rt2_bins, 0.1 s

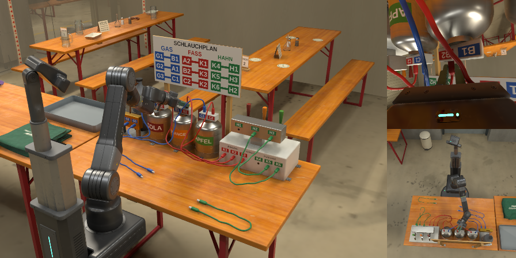R 786 70 249, 79 -43 -44, 47 88 0, 15. Base. Camera -946 -1060 1099, 76 48 -43, 53 -85 -1

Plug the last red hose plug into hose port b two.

0 128 128 128 128 128 128 187 128 128 128
